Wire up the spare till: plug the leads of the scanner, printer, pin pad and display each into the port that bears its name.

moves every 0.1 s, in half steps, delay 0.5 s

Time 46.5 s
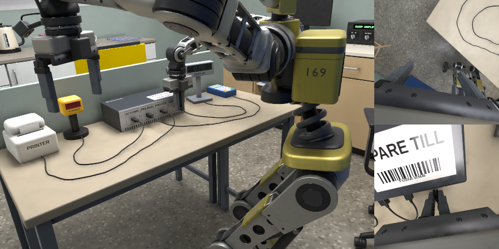C522 R488603544500600500579500562010e544525582 L442546400500600500542500591110e501501359

R488498512
R486498516
R485500520
R481500525
hold
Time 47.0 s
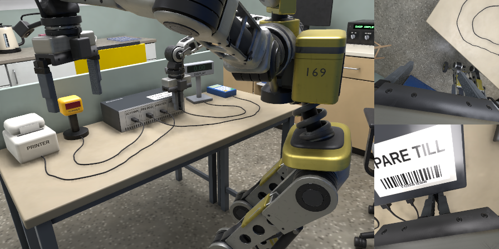C522 R486603546500600500579500562010e544525582 L442546400500600500542500591110e501501359

hold
R494500508
R500500502
R502500500
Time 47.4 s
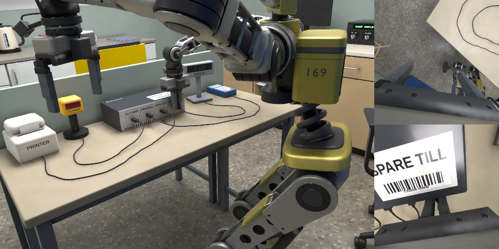C522 R485603547502600498578500562010e544526582 L442546399500600500542500591110e501501359

hold
hold
R502500500500500500525
hold
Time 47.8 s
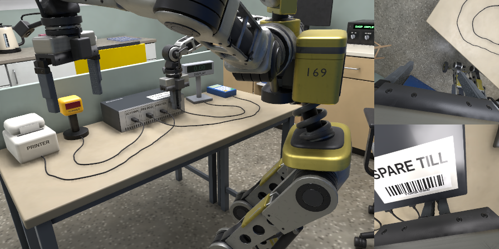C522 R484603548501600499578500562010e544526582 L442546399500600500542500591110e501501359

hold
hold
R502480496
R506448492
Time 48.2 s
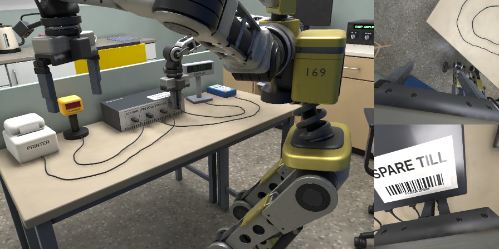C522 R484603548500600500579500562010e544526582 L442546400500600500542500591110e501501359

R521430481e518460503
R545430465
R563438452
R574450448
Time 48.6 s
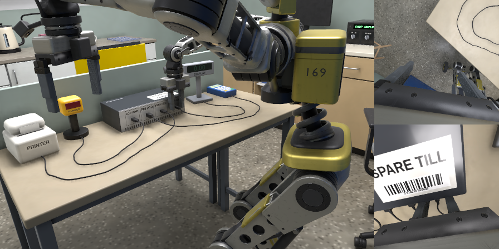C522 R485603548500600500579500562035e544526582 L442546400500600500542500591110e501501359

R574460448
R565468454
R543480471e512480500
R518492487e504488498
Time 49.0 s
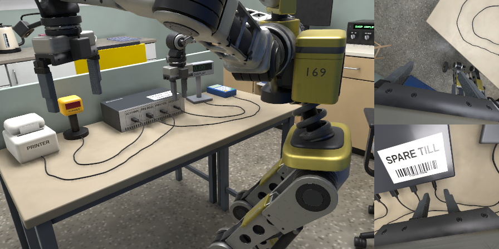C522 R490590543500600500579500562035e548519583 L442546400500600500542500591110e501501359

R504498496
hold
hold
hold
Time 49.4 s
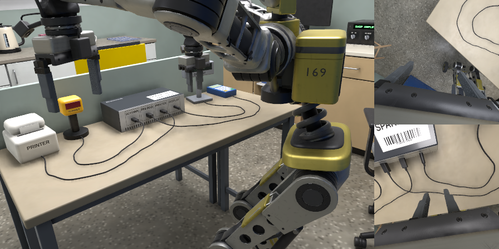C522 R504581534499600500579500562035e554514585 L442546400500600500542500591110e501501359

hold
hold
hold
hold
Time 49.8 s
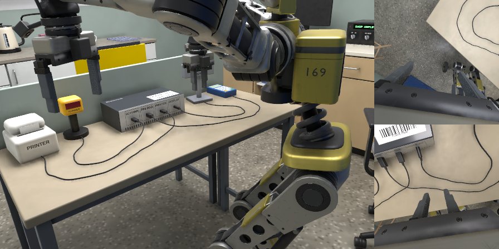C522 R508579531500600500579500562035e555512584 L442546400500600500542500591110e501501359

hold
hold
hold
hold
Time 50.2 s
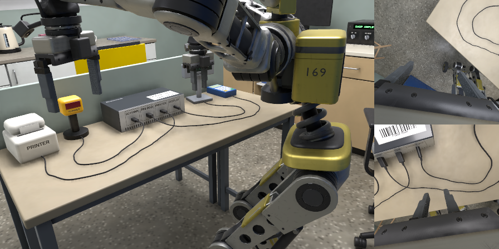C522 R508579531500600500579500562035e555512584 L442546400500600500542500591110e501501359

hold
